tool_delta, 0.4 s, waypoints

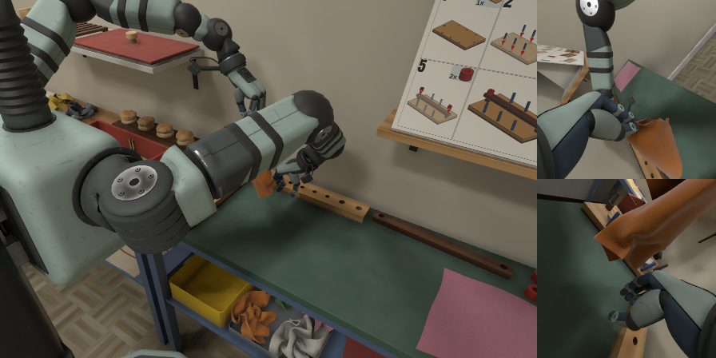R 61 629 826, 0 100 1, -83 0 55, 30, tips 13 18 104, 17 61 105, 3 61 105, -11 61 103. L -41 388 787, -1 100 -1, -83 0 55, 0, tips 13 -33 105, 19 -41 105, 4 -40 106, -11 -39 102. Base. Camera 694, 1 58 81, 100 -2 0

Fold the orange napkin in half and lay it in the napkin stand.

R500500500500500500499t500500499i500500500m500501500r500500500 L500500500t503473486i497514494m500509495r500500500 B500500500
